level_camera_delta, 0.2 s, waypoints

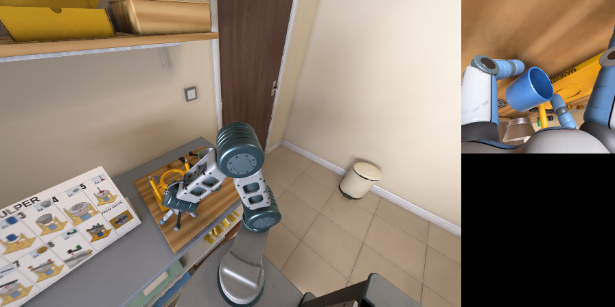R -205 654 392, -12 89 44, -64 -41 64, 64, tips 0 -41 158, 124 0 138, 0 42 157, -124 0 138. Base. Camera 702, 0 66 75, 100 0 0

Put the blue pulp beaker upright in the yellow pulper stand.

R499499499499501500492t500505500i500500500m500496500r500500500
